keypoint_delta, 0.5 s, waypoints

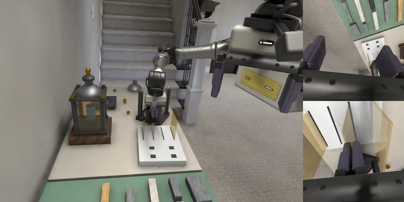R 43 460 826, 0 100 0, -100 0 -9, 3. L 170 120 301, 0 100 0, -91 0 42, 94. Base. Camera 603, 3 43 90, 100 -7 0

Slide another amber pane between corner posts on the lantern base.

R495373531495499503506499496 L500500500
